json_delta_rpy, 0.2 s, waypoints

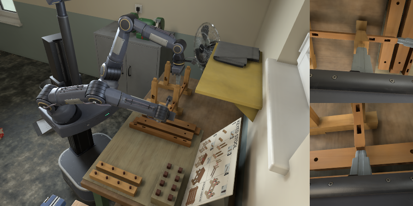R 506 263 89, -26 68 -68, 94 35 0, 0. L 454 401 239, 10 3 -99, 34 -94 0, 0. Base. Camera 1048 -514 928, -50 60 -62, 74 67 5

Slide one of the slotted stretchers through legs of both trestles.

{"right": {"position": {"x": -7.5, "y": 21.2, "z": -0.9}}, "left": {"position": {"x": 0.2, "y": -0.9, "z": -5.9}, "rotation": {"roll": -0.2, "pitch": 0.0, "yaw": 0.0}}}
